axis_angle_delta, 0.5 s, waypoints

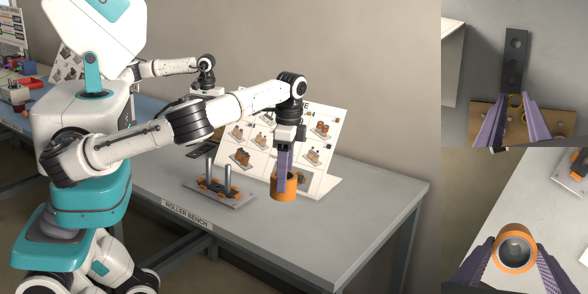R 569 -120 967, 0 0 -100, 35 94 0, 69. L 373 496 880, 1 1 -100, -94 35 -1, 28. Base. Camera 358 -1155 1519, 4 92 -40, 100 -4 1

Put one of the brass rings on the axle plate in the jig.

right position: 0.0 0.0 0.2; rotation: 0.50 -0.86 0.02 0.1; gripper: 5.9
left position: -2.4 -17.0 3.5; rotation: -0.04 0.05 1.00 15.8; gripper: 0.0
base: 0.0 0.0 0.0
